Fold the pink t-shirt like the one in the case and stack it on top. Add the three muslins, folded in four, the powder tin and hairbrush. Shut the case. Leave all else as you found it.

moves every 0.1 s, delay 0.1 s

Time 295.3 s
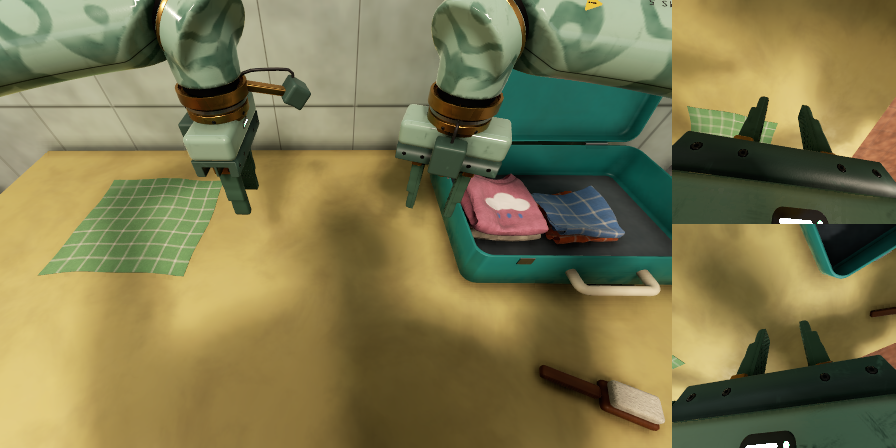C548 R534572325500600500593500464040e596522294 L470572329500600500498500400040e402523296 E500548

B501563499
B501562499
B501559500
B500558500
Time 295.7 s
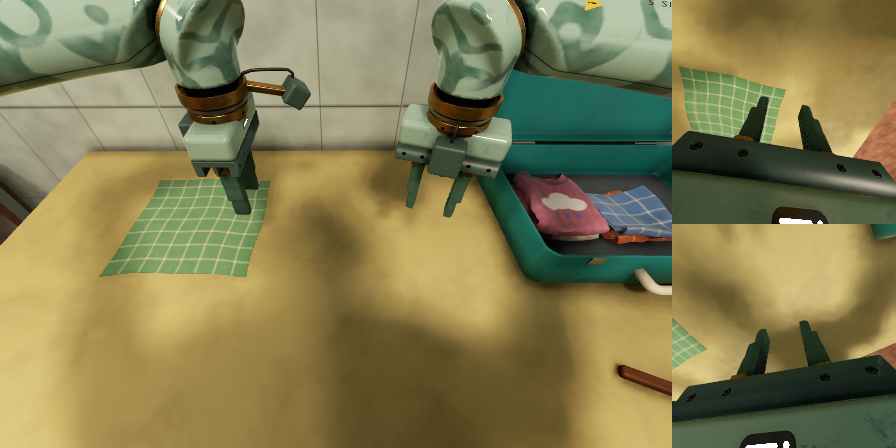C548 R535572325500600500593500464040e600522294 L470572329500600500498500400040e406523296 E500548

B500555499
B501551499
B501547499
B500544499
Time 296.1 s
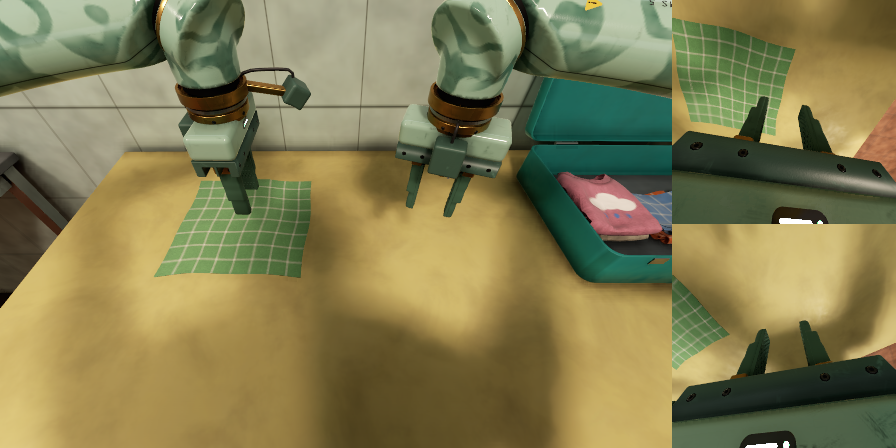C548 R535572325500600500593500464040e597522294 L470572329500600500498500400040e403523296 E500548

B500540500
B500537500
B500531500
B501526499
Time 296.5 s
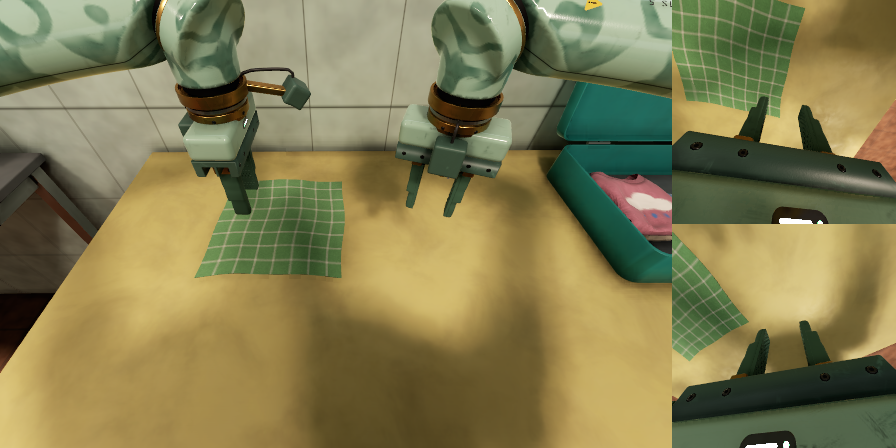C548 R535572325500600500593500464040e600522294 L470572329501600500498500400040e406523296 E500548

B501522499
B500518500
B500513500
B500507500
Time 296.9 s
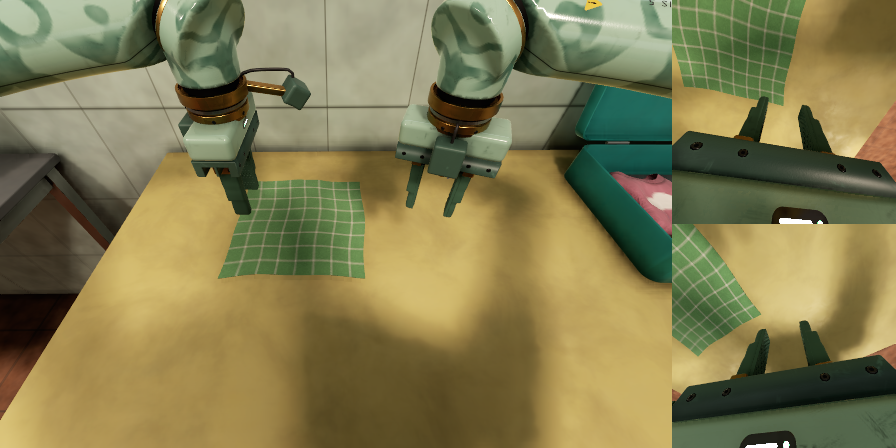C548 R535572325500600500593500464040e600522294 L470573329501600500498500400040e406523296 E500548

hold
hold
hold
hold
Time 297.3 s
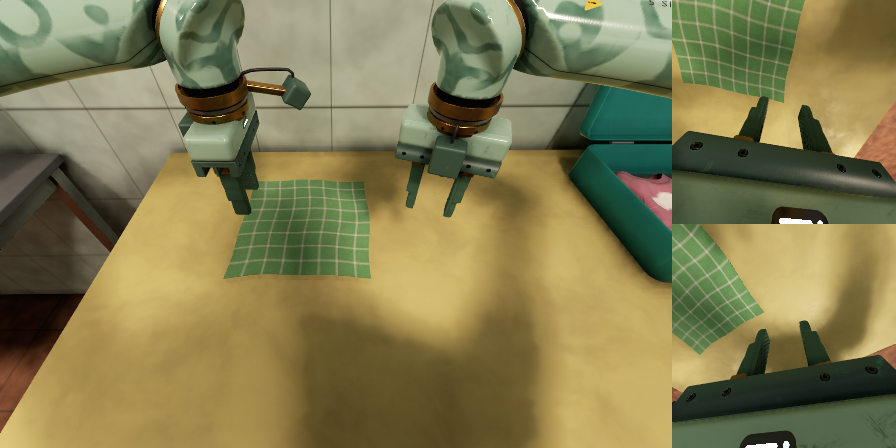C548 R534572325500600500593500464040e600522294 L470572329500600500498500400040e405523296 E500548

R497500503500492500500 L498501504
R495500506500485500500 L496502508
R494501507500483500500 L494503510
R494502507500482500500 L494503510
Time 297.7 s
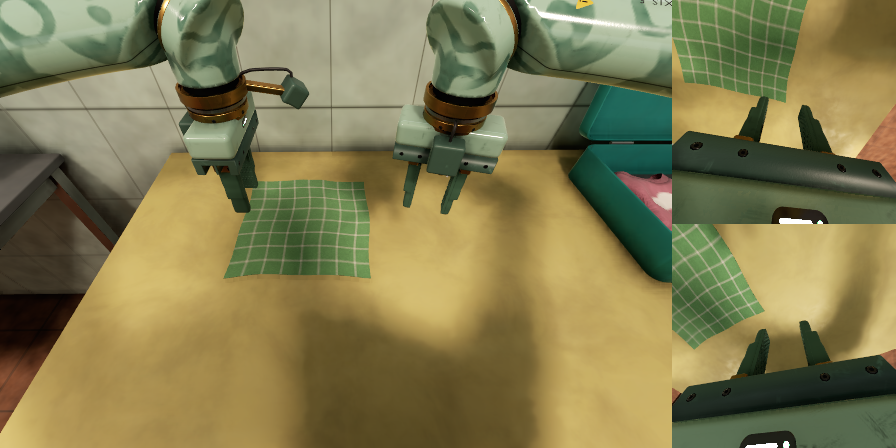C548 R533572327500600500598500478040e597521295 L469573331500600500498500400040e406523296 E500548

R495503508500482500500 L495504510500499500500
R495503508500482500500 L495505510
R494504508501482500500 L495506509
R494504508501482500500 L496506509
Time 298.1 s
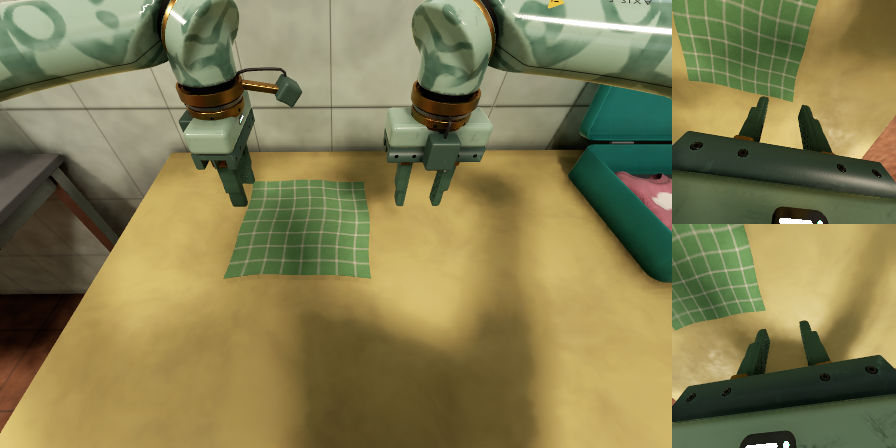C548 R531574331500600500600500507040e594521297 L466576336500600499499499400040e406524296 E500548

R494505509500483500500 L496507510
R494506509500483500500 L496508510
R494506509500482500500 L495508509
R494506509500482500500 L495508509501499500500
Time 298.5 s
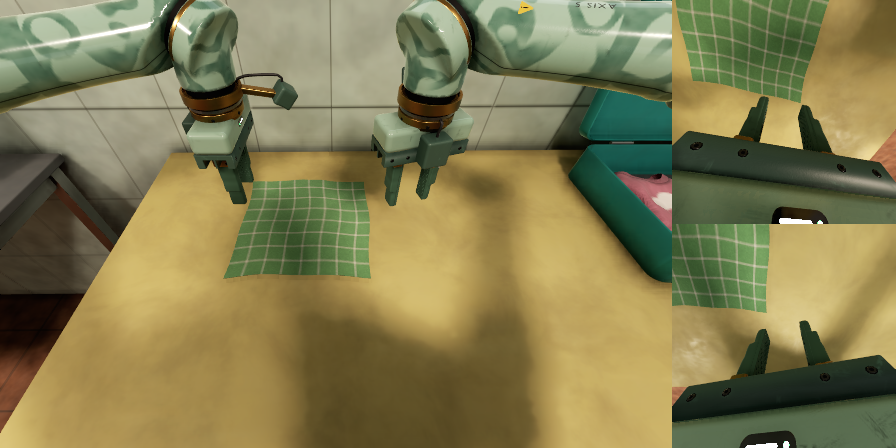C548 R528576335500600500595500530040e591521298 L465579340500600499499500400040e407526297 E500548

R494507509501483501500 L495508510
R494508510501483501500 L496509510
R494508510500482500500 L496510509
R494508510500482500500 L496510509
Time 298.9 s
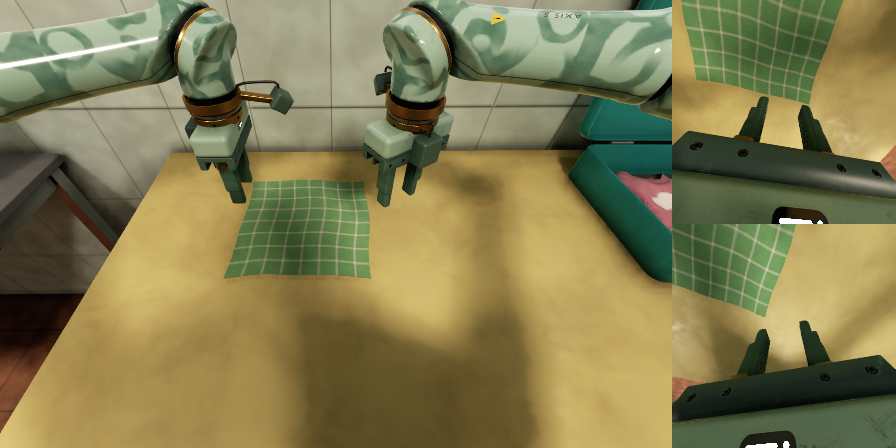C548 R525580340500600500581500558040e585522301 L462583345500600500500500400040e407529298 E500548

R494508510500483500500 L496509509500499500500
R494508510501483500500 L496510509
R494509511501483500500 L496511509
R494511511500482500500 L496511509
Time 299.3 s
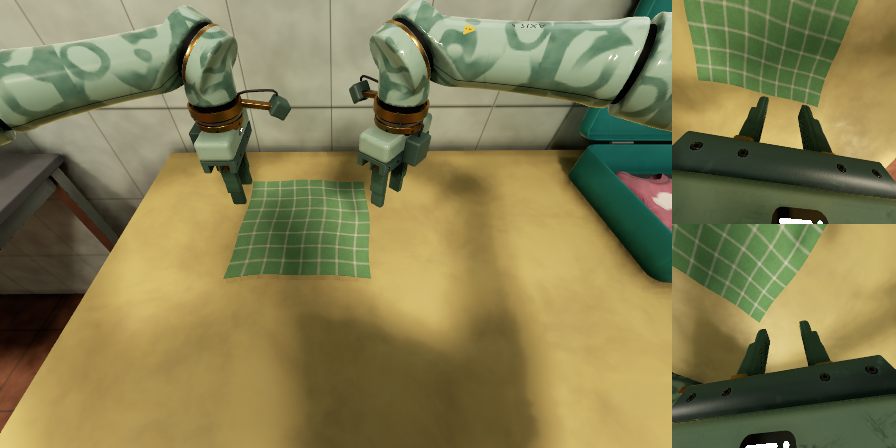C548 R523584344500600500562500578040e580524302 L460588349500600500501500400040e409531299 E500548

R494514511500482500500 L496513509
R494516511501483500500 L496514509
R494518512501483501500 L496515509
R493518513500482501500 L496516509
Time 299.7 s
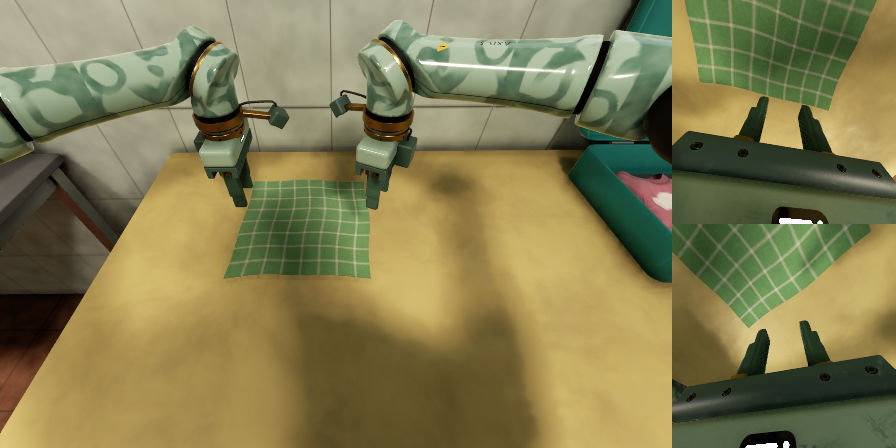C548 R520591350500600500539500592040e574528304 L458594353500600500501500400040e411535300 E500548

R493520513500482500500 L496517509
R493521513501482500500 L496518509
R494522513501483500500 L496519509
R494521513500484500500 L497517508
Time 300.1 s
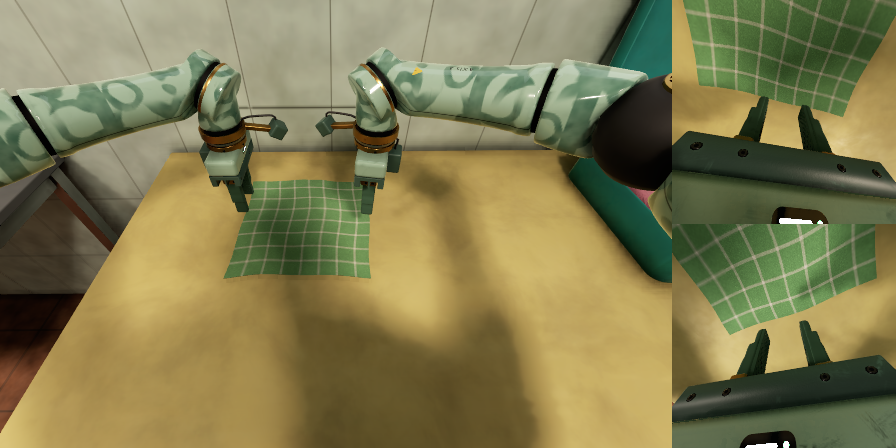C548 R517600356500600500512500599040e566534306 L457603358500600500501500400040e413540301 E500548

R496513508500490500500 L498510505
hold
hold
hold
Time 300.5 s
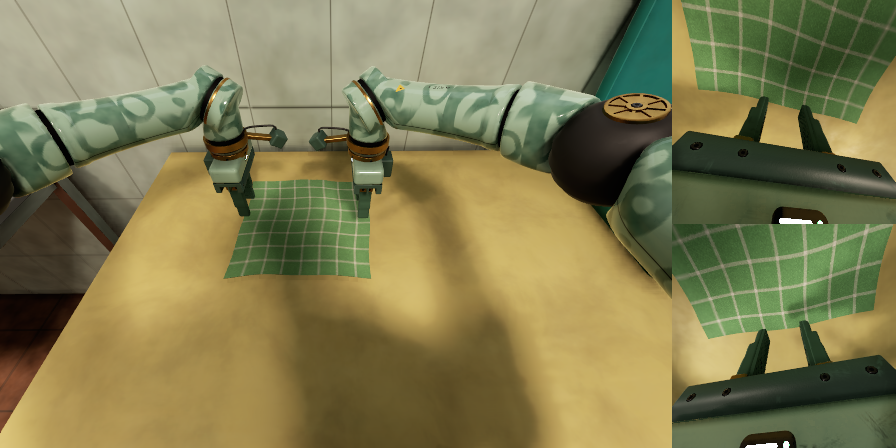C548 R516605359500600500499500600040e563537306 L456607360500600500501500400040e414541301 E500548

R500508500 L498508499
R501516500 L497517498
R501518499 L497518499
R501515499 L497514499
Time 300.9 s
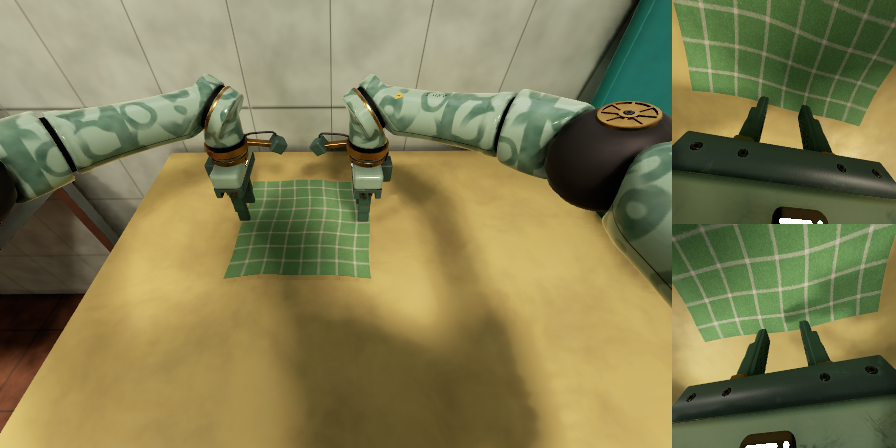C548 R516610359500600500500500600040e562540306 L455611359500600500500500400040e414545301 E500548

R501512499 L499511499
R500508500 L499509499
R500507500 L500508499
R500506499 L500506500
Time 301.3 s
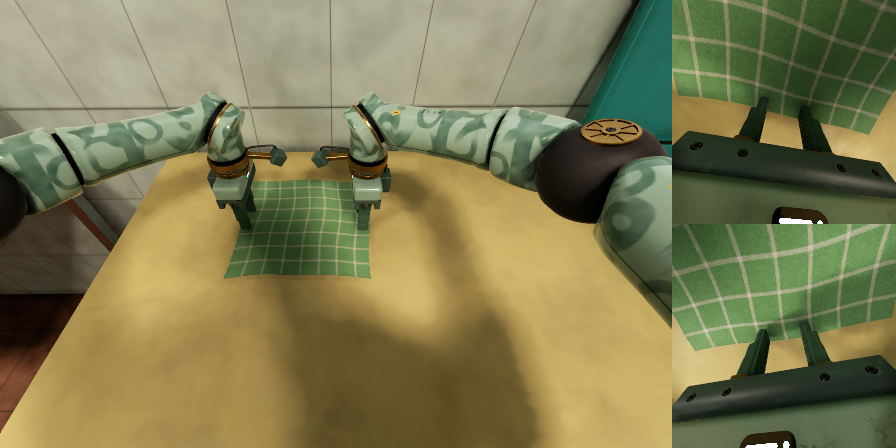C548 R516615359500600500500500600040e561543305 L454617359500600500501500400040e414547301 E500548

R500504499 L500504500
R500502499 L500502499
hold
L500502499
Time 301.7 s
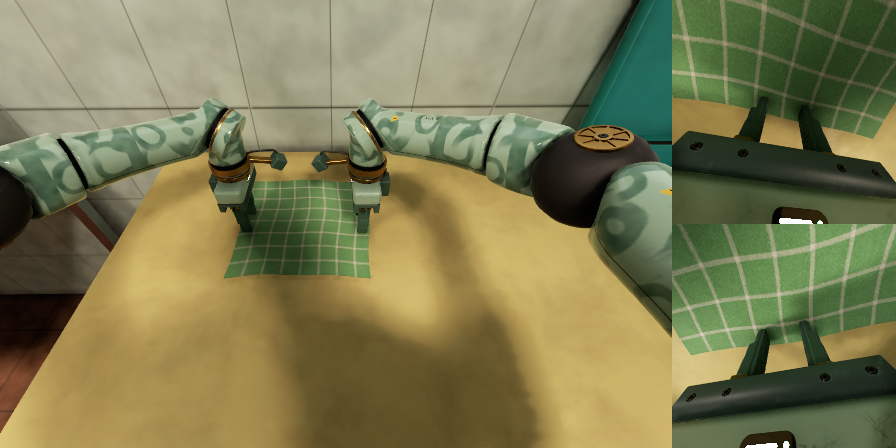C548 R516617359500600500500500600040e561544306 L454618359500600500501500400040e415548301 E500548

hold
hold
R500501500500500500493 L500502499500500500493
hold
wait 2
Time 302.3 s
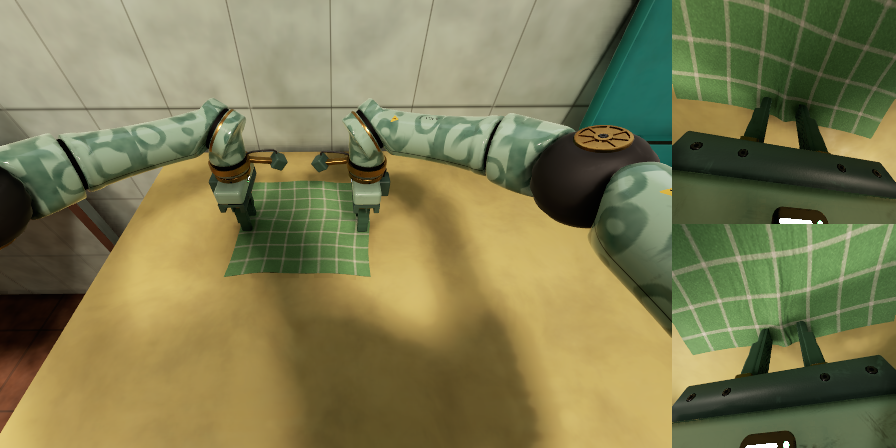C548 R516617359500600500500500600033e561544306 L454618359500600500501500400033e415548301 E500548

R500501500500500500493 L500502499500500500493
hold
hold
hold
R500501499500500501493 L500502499500500500494
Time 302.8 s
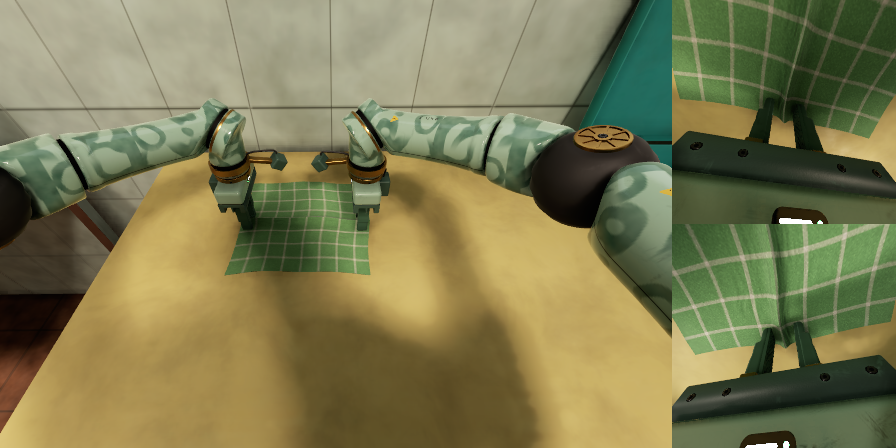C548 R516617359500600500500500600026e561544306 L454618359500600500501500400026e414548301 E500548

hold
hold
hold
R500501500500500500494 L500502499499500500493
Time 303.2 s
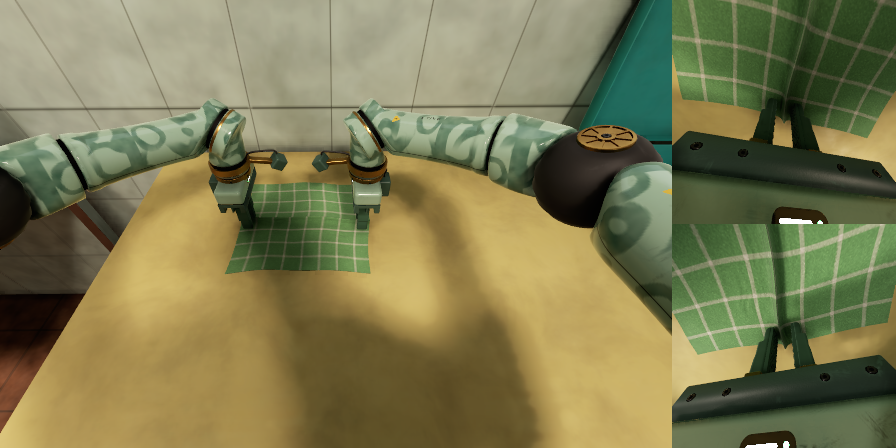C548 R516617359499600500500500600019e562544306 L454618359500600501501501400020e414548301 E500548

hold
hold
hold
R500501500500500500495 L500502500500500500495
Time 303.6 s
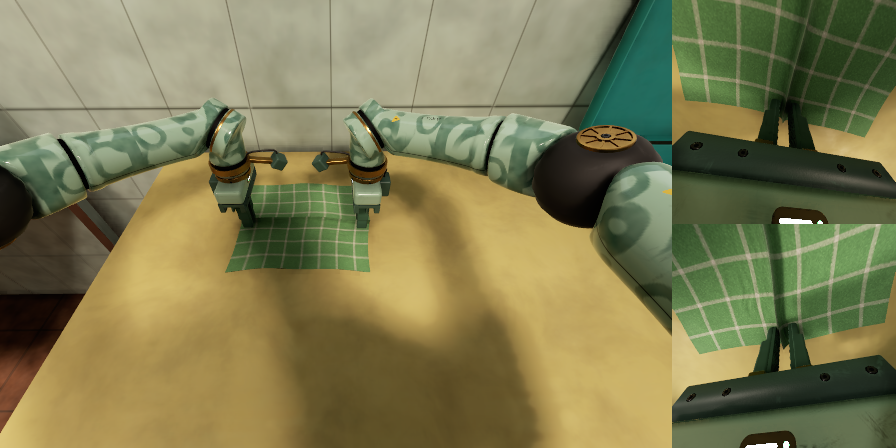C548 R516617359499600500500500600013e562544306 L454618359500600500501500400013e415548301 E500548

hold
hold
hold
R500501500500500500495 L500502499500500500495
hold
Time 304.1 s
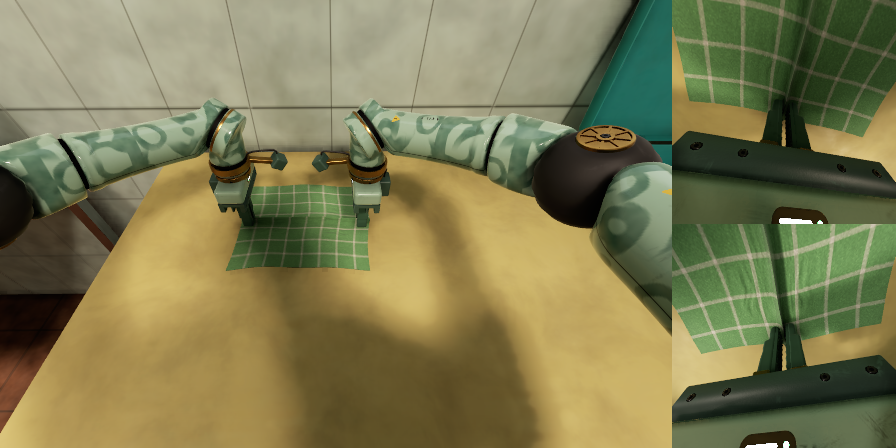C548 R516617359499600500500500600002e562544306 L454618359500600500501500400002e415548301 E500548

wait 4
R500496499 L500496499
R500491499 L500491499
R500487499 L500487499
R500485499 L500484499
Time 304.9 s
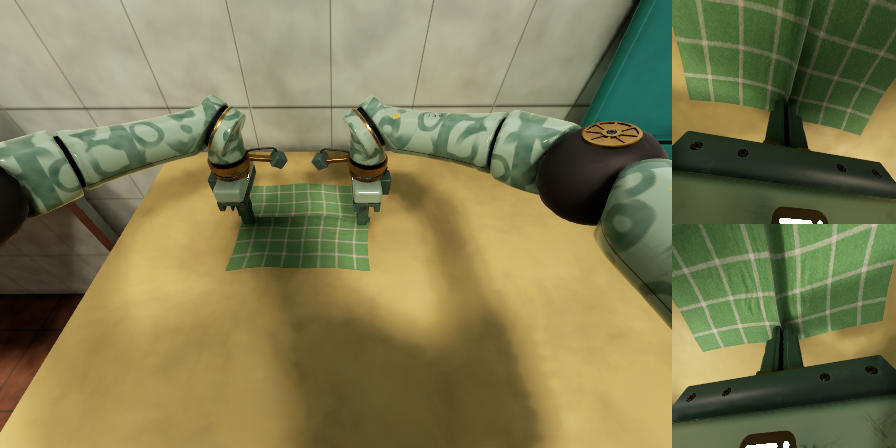C548 R516614359499600500500500600002e563542305 L454616359500600500501500400002e414546301 E500548

R500483499 L500483499
R500483499 L500483499
R500482498 L500482498
R500480498 L501480497
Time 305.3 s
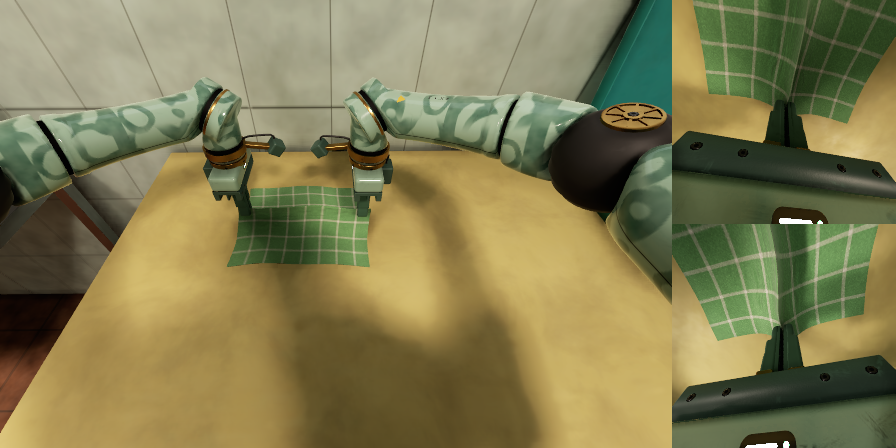C548 R516607359499600500500500600002e564537306 L454608359500600500501500400002e413542301 E500548

R500476498 L501476497
R500472497 L500472496
R500469495 L500468494
R500467495 L500466492
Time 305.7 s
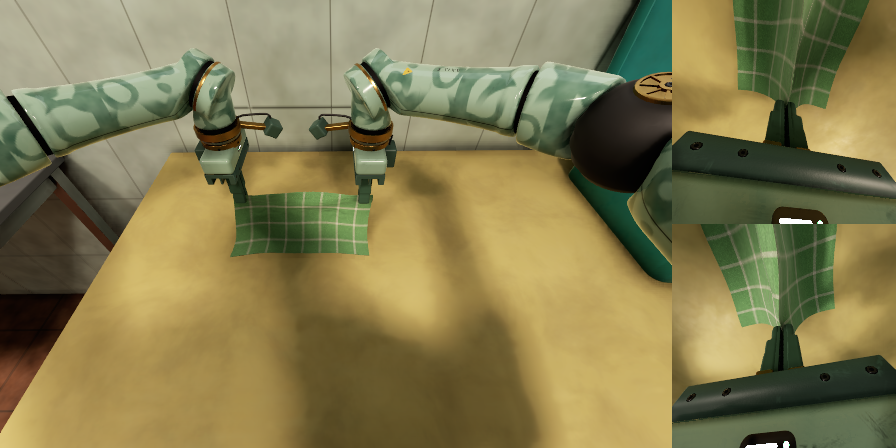C548 R516596358499600501500499600002e566530305 L455597357500600500501500400002e411535300 E500548

R500467494 L501467492
R499471493 L501471493
R499479493499500499500 L501480495500501500500
R499487492499502499500 L501488497500502500500
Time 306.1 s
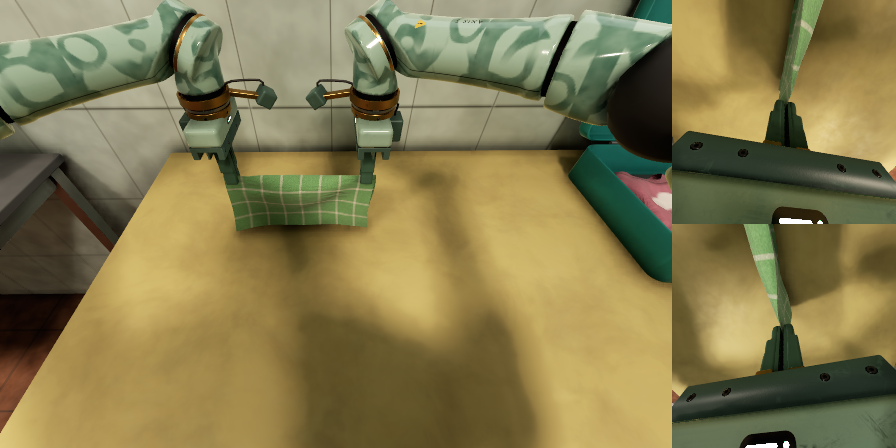C548 R516583355499600501500499600002e567522304 L455584355500600500501500400002e409528299 E500548

R498494488500506500500 L501494499500507500500
R499497483500511500500 L501498500500511500500
R498499478500513500500 L502499501500513500500
R496500474500513500500 L503499502500514500500
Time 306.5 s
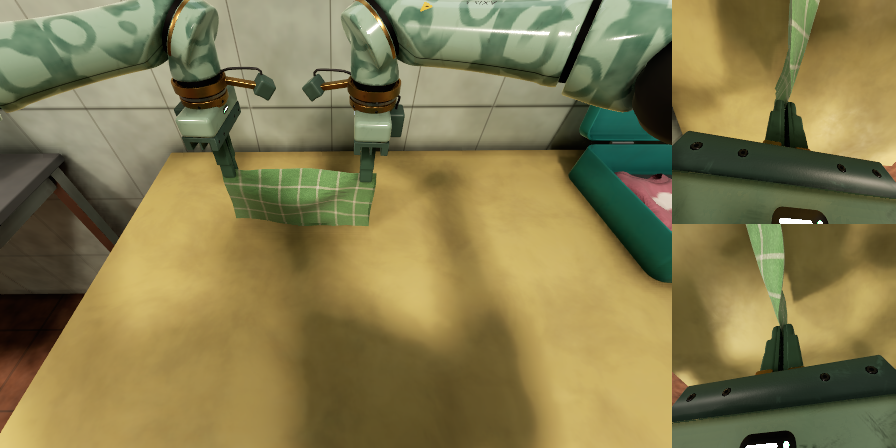C548 R515580350500600500509500600002e570520303 L455582354500600500491500400002e409527298 E500548

R496500472500514500500 L503500503500513500500
R496500471499514500500 L503500503500513500500
R495500472499513500500e509503499 L503499502501514500500
R495500474499513500500e506504500 L503499501501513500500
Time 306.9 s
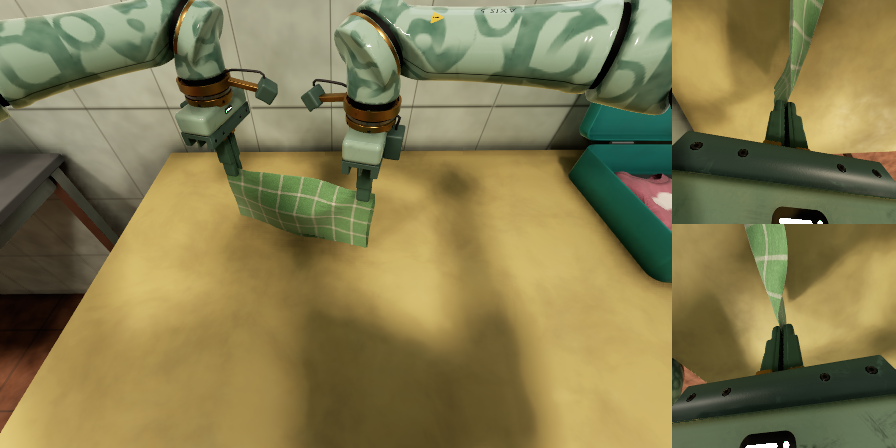C548 R513580337500600501532500595002e577520302 L457582356500600500468500405002e412526299 E500548

R494500476500513500500e504503500 L504500500500513500500
R493500476500513500500 L505500501500514500500
R493500476499514500500 L507500500500514500500
R492499477499514500500 L507500500500513500500
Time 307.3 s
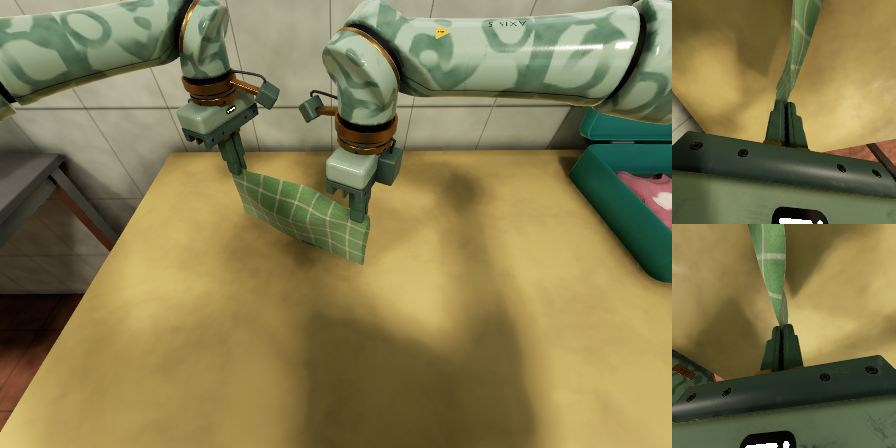C548 R510580327500600501548499587002e578521302 L458582356500600500451500413002e413526300 E500548

R491499478500513500500 L507499500501513500500
R490500478500513500500 L508499500501513500500
R490500478500513500500 L508500499500513500500
R491500478500513500500 L508500499500513500500
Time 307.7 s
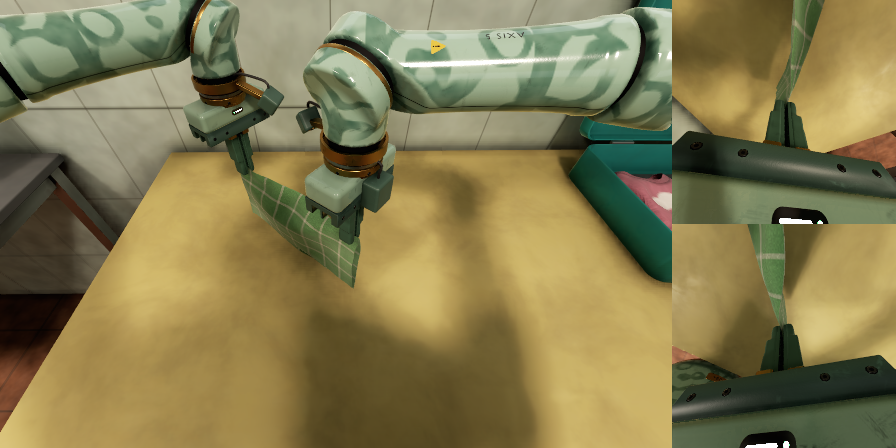C548 R506580317500600500568500574002e576522303 L462582357500600500432500426002e416525301 E500548

R490500479500514500500 L509500498500514500500
R489500480500514500500 L510499497500514500500
R488500481500513500500 L511499497500513500500
R487499481500513500500 L511500496500513500500
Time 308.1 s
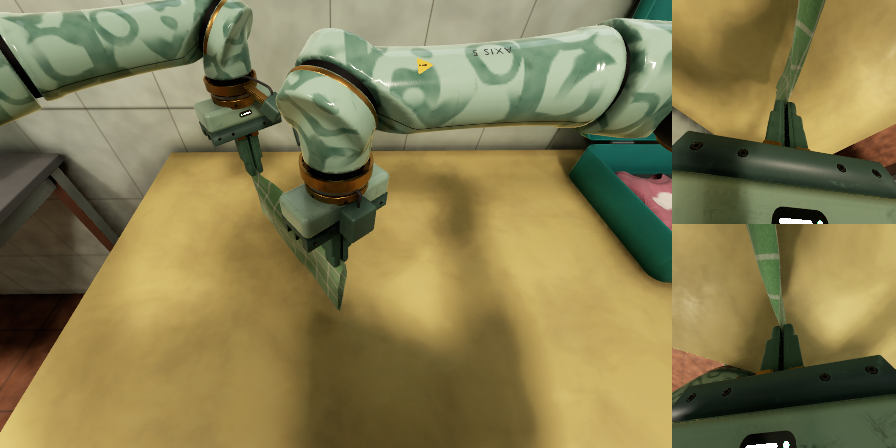C548 R501581308500600501582499558002e572523304 L466582356500600500418500442002e419524302 E500548

R487499481499513500500 L511500495500513500500
R488500482499513500500 L511499495501513500500
R487500483500513501500 L512499495501513500500
R487500484501513500500 L512499494500514500500
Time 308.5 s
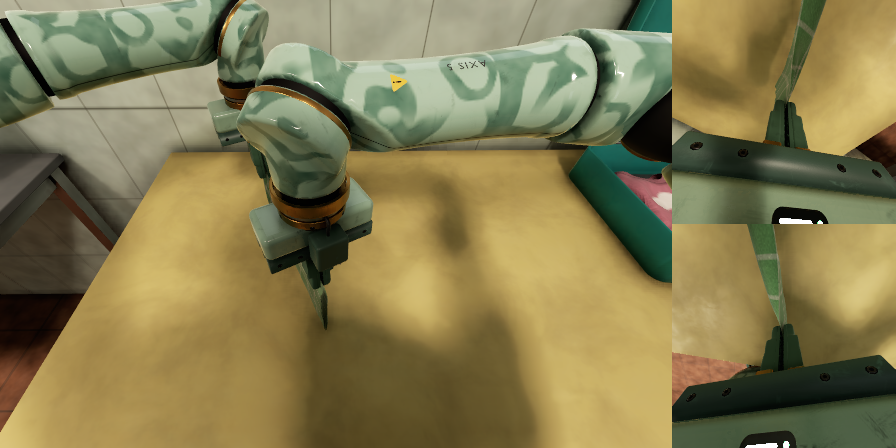C548 R495581300500600500592500540002e566525305 L471582354500600500408500460002e421524302 E500548

R487500485500513500500 L512500493500514500500
R486500485500513500500 L512500493500513500500
R486500486500513500500 L512499492500513500500
R486499486500513500500 L512499491500513500500
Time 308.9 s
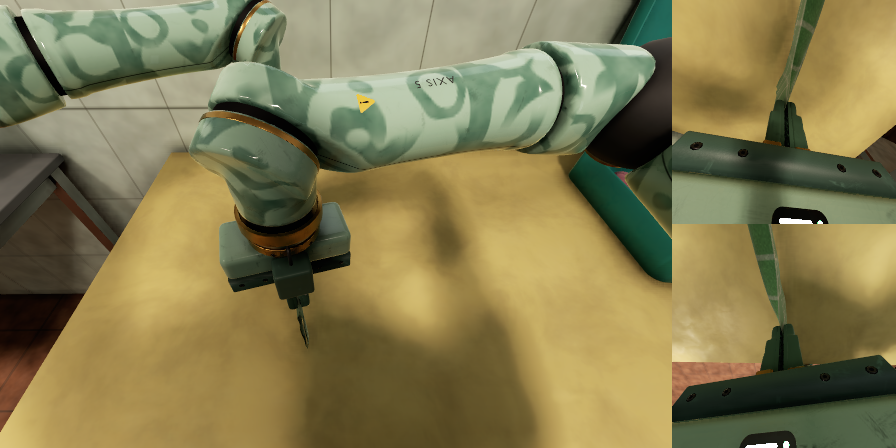C548 R489581293500600500598500520002e559527305 L477582351500600500402500480002e424523303 E500548

R486499487500514500500 L513500490500513499500
R486500488500513501500 L512500490500512499500
R491500492500507501500 L507500494500508500500
R498500497500502500500 L503499498
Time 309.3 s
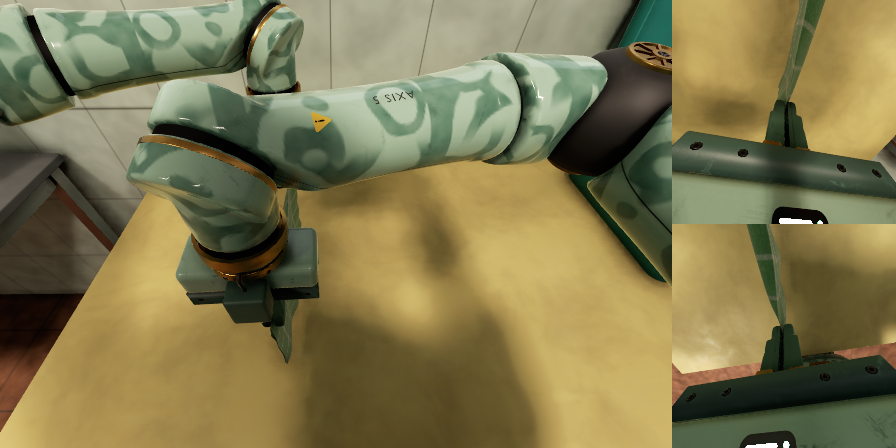C548 R483581288500600500600500501002e553528305 L482582347500600500400500499002e425523303 E500548

hold
hold
hold
hold
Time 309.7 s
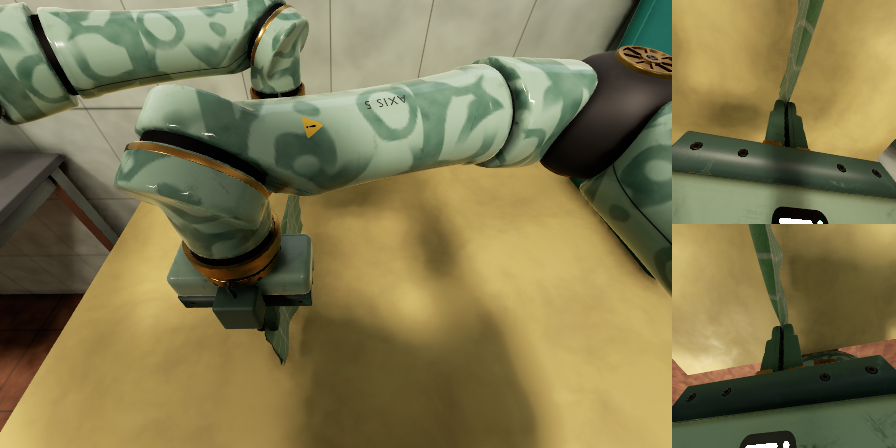C548 R483581288500600500600500500002e553528305 L482582347500600500400500500002e426523303 E500548

hold
hold
hold
hold
